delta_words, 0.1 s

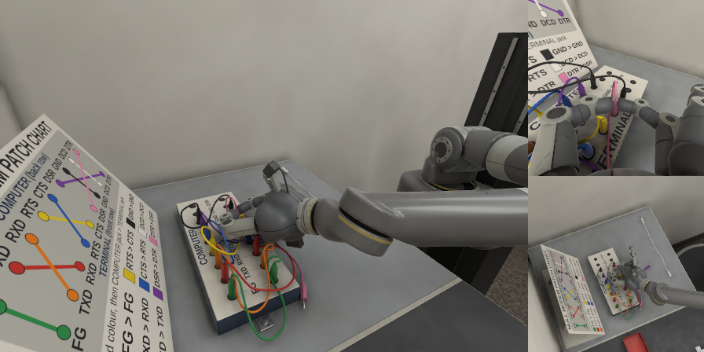R -57 328 466, -74 36 57, 60 -3 80, 4, tips 0 -16 157, 30 122 160, 0 12 160, -30 122 159. Base. Camera 1213, 1 46 89, 100 -1 0

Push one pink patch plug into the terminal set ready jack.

R left 1 down 9 away 1 tipaway 0 close 4t500504498i500497503m500493497r500494504 B500500500
